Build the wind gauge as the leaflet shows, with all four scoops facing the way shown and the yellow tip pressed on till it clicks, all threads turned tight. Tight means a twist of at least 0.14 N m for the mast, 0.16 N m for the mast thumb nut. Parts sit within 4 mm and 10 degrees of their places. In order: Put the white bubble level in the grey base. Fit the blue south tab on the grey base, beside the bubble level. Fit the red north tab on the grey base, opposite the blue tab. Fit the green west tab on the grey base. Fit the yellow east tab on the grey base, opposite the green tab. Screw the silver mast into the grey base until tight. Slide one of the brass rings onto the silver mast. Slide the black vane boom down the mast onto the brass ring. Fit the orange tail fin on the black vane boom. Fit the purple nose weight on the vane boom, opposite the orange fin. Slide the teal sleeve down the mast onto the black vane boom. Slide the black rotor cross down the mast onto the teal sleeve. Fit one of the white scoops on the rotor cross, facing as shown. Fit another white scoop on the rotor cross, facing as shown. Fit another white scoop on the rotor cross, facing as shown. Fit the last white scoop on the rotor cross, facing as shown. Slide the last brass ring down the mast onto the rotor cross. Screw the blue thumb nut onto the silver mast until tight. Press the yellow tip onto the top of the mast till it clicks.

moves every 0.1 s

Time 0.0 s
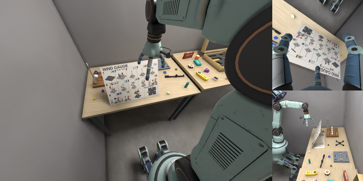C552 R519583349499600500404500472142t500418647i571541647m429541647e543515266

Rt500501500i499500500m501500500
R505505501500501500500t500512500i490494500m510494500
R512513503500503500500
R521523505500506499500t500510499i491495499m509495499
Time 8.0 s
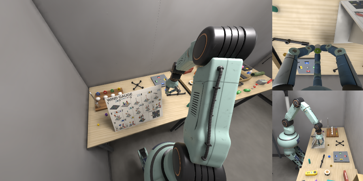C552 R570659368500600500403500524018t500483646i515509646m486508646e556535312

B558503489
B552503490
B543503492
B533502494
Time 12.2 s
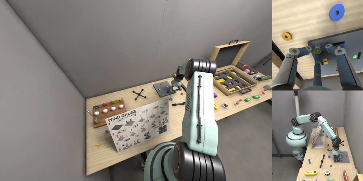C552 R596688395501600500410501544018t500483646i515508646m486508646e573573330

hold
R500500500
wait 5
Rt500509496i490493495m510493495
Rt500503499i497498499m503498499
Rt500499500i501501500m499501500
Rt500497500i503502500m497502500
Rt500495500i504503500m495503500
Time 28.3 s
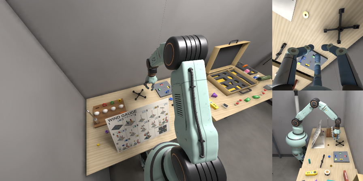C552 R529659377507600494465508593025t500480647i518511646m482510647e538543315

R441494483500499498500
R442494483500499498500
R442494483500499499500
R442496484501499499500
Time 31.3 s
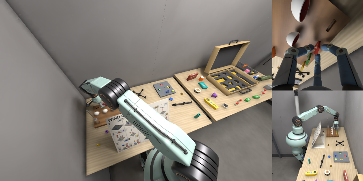C552 R426681349517598505468500595025t500480647i518511646m482510647e478579301

R501506500
hold
R500500500
hold
Rt500505500i496497500m504498500
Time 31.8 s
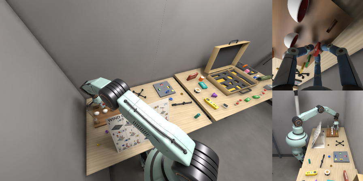C552 R427683349516598506468500595025t500480647i518511646m482510647e478580301

hold
Rt500505500m504498500
Rt500505500i496498500m504497500
Rt500505500i496498500m504497500
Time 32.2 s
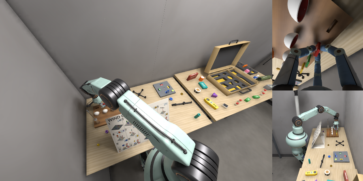C552 R427683349516598506468500595015t500486647i514508647m486508647e478580301

Rt500505500i496498500m504497500
Rt500500499i495497500m501500500
Rt500499499
Ri495496499m500500499
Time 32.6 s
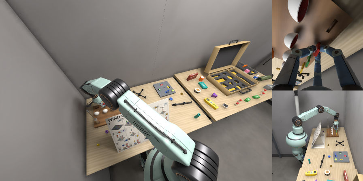C552 R427683349516598506468500595010t500486647i510506647m488507647e478580301

Rt500505498i496497497m505497497
Rt500511496i492494494m511493494
Rt500515493i487491491m516491491
Rt500514493i487490491m513491492
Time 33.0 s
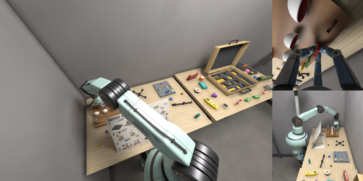C552 R427683349516598506468500595004t500489646i507506646m494506645e478580301

Rm510491493
hold
Ri488490491m509491493
hold
R500499500
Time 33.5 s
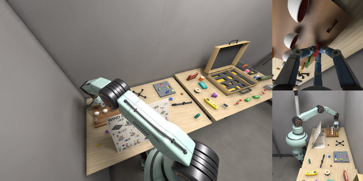C552 R427683349516598505468500595003t500489646i506505646m494505644e478580301

R500491500i489489491m509490493
R501482501i487491490m512491492
R505473503500499500500
R511467506499498500500
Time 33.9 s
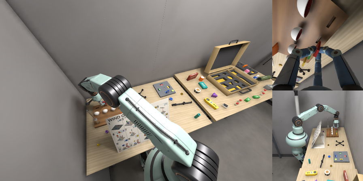C552 R428676350516598506467500595002t500489646i506505645m494505644e480575301

R523465512
R536469518499499500500
R546476523
R550482525499500500500
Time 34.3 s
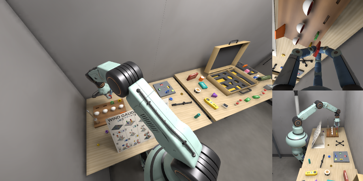C552 R442663357516599505465501594002t500489646i506505645m494505644e490561303

R553488525
R553492526499500500500
R554495526
R554497526499500500500
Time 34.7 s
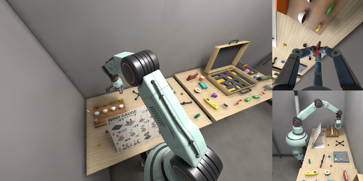C552 R465659369515599504465502594002t500489646i506505645m494505644e503553308

R554498526
R553499527500500501500
R554500527
R554501526
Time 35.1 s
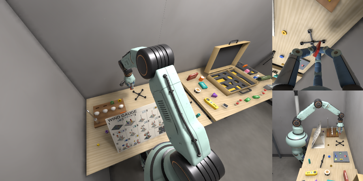C552 R492658382513599503465502594002t500489646i506505645m494505644e515550314

R553502526501501500500i488490492
R552503527
R553503527
R553504527
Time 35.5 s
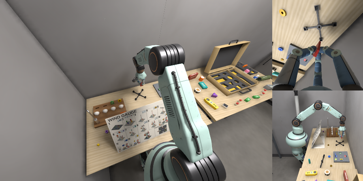C552 R515659394513599504466501594002t500489646i506505645m494505645e526552319

R552505527502500499500
R553506527502501499500
R553505527
R553507527501501499500
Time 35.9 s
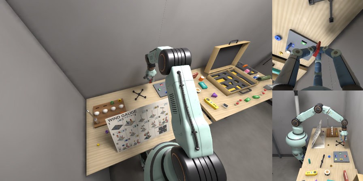C552 R539662406514599505467500594002t500489646i506505645m494505645e537558326

R553509527501501498500
R551512525501501498500
R549516524501501498500
R546520522501501498500
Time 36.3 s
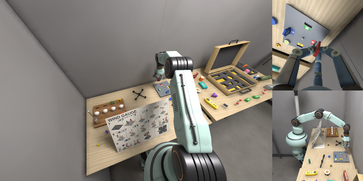C552 R558667416516599505468500595002t500489646i506505645m494505645e548571333

R535524516
R522526510
R510522505500499499500
R503516502
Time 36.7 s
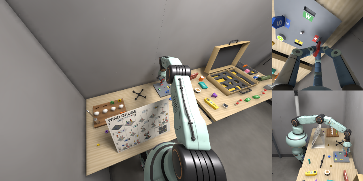C552 R570678421517598505468501595002t500489646i506505645m494505645e554585336

R499508501
hold
R500499500
hold
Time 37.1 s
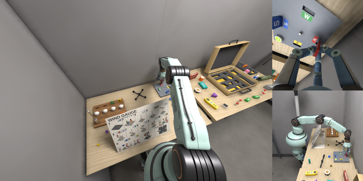C552 R569679421517598505468500595002t500489646i506505645m494505645e553586337

hold
Ri488490491m511490492
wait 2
R500501499
R499503498500502500500
R499505498
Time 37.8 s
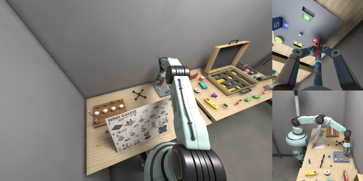C552 R569680420517598505470500595002t500489646i506505645m494505645e553586337

R499506499
R500505500
R500505501
R500506500
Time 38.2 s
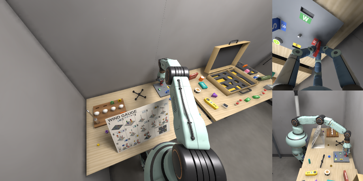C552 R569682420517598505470500595002t500489646i506505645m494505645e553587337

R500506500
R500506500
R500506500
R500505501
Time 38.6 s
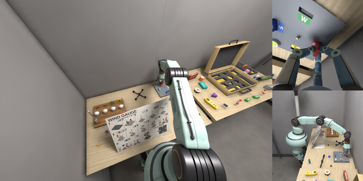C552 R569685420517598505470500595002t500489646i506505645m494505645e553589337

R500504501
hold
hold
Rt500511494i490491492m509491493
Rt500505498i496496497m504496497
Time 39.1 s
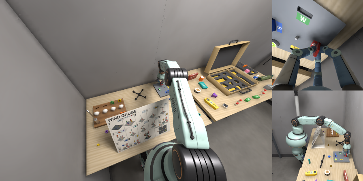C552 R569685421517598505470500595002t500488646i506505645m494505645e553590337

Rt500499500i501500500m499500500
Rt500497500i502501500m498502500
Rt500496500i504502500m496502500
Rt500492499i510505500m491504501
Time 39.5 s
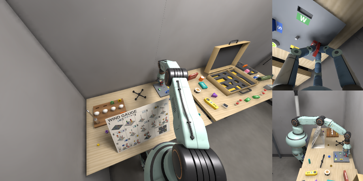C552 R569685421517598505470500595008t500485647i508506645m492507645e553590337

Ri510505501
Rt500497500i507503501m493503502
Rm496501501
hold
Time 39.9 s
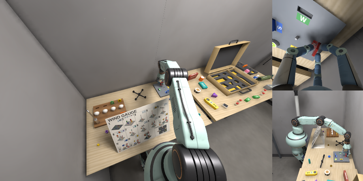C552 R569686421517598505470500595025t500479647i517511646m483510646e553591337

R499499500
R498491499
R496480499
R493471498
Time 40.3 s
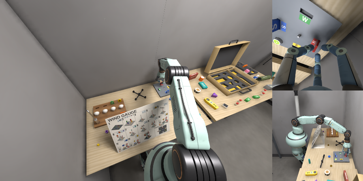C552 R568681420517598505470500595025t500480647i518511646m483510646e553587337

R489469495500501500500
R477470489
R463473481500500501500
R453478475500499502500
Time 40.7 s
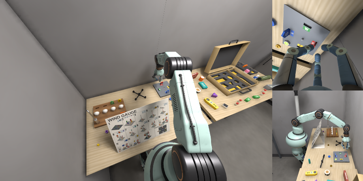C552 R558668415517598506470500595025t500480647i518511646m483510646e547571333

R448484473500499503500
R446488472500499503500
R446490471499500503500
R446492471499500504500
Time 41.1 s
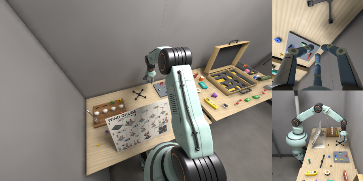C552 R532662401512599506469498595025t500480647i518511646m483510646e537557325

R445493472499500504500
R446493473499501503500
R445494473499501503500
R445494472498500503500
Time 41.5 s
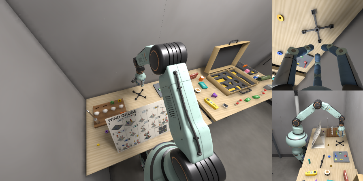C552 R508659389508600505470497595025t500480647i518511646m483510646e527550318

R446495472498500503500
R446496473498500503500
R445497472498500503500
R445499472
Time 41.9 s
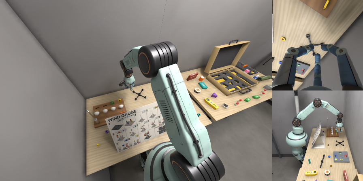C552 R483658376505600503470498595025t500480647i518511646m483510646e516547312

R445500472499499502500
R445502471498499503500
R446505471498499503500
R447510472499498502500
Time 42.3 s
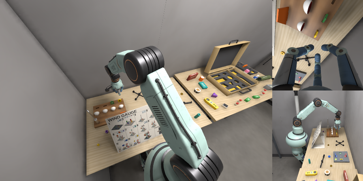C552 R459659364502600501469499595025t500480647i518511646m483510646e505549307

R450514474499498502500
R460520479
R473525485
R485523492
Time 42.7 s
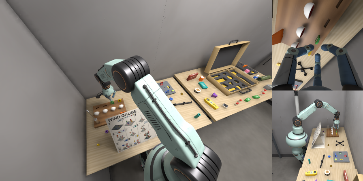C552 R444669355501600500467500594025t500480647i518511646m483510646e495556305

R495517498
R500510500
hold
hold
hold
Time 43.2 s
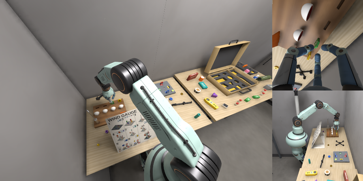C552 R443672355500600500467500594025t500480647i518511646m483510646e493559306

hold
R501508500
R501516500499500501500
R501520500
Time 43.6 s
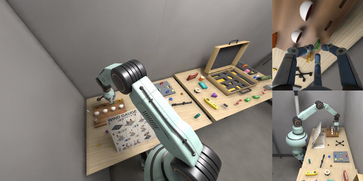C552 R444677355499600499467500594025t500480647i518511646m483510646e493561307

R500520500
R500516500
R500511500
R500506500
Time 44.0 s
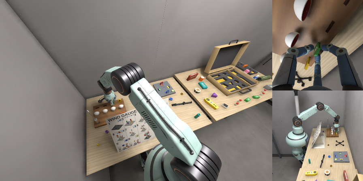C552 R444683355499600499467500594025t500480647i518511646m483510646e492565308

hold
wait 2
Rt500505500i496498500m504498500
hold
Rt500505500i496497500m504498500
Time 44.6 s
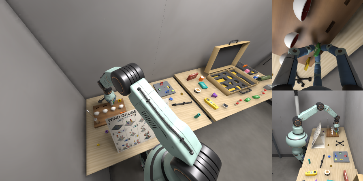C552 R443683355499600499467500594019t500483647i515509646m485509647e492566308

Rt500505500i496497500m504498500
Rt500505500i496497500m504498500
Rt500505500i496498500m504497500
Rt500500499i500499500m504497500
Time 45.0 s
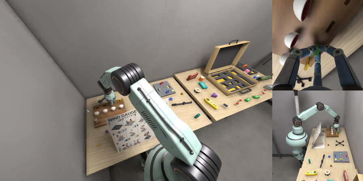C552 R443683355499600500467500594011t500488647i512507647m488507647e492566308

Rt500499499i500500499m505497499
Rt500502499i499499499m501499499
Rt500508497i492495496m506496496
Rt500513494i487492493m510493493
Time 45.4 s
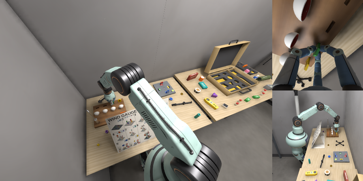C552 R443683355499600499467500594008t500488647i511507646m491506647e492566308

Rt500515492i484490490m515490490
Ri488490492m513490491
Rt500514493i490490493m511490492
hold
Rm510489492
hold
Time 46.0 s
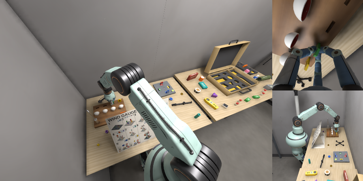C552 R443683355499600499467500594003t500489646i506506645m494505645e492566308

R500495500
R500487500i491489493
R503477501500502500500
R509468504500505499500
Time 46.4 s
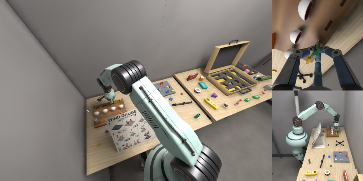C552 R445676355499600500469500595003t500489646i506505645m494505645e493562307

R520465509500509499500i492489493m509488493
R535466514500513500500t500514493i488491492m513491491
R546472517500516500500
R553479520500519499500
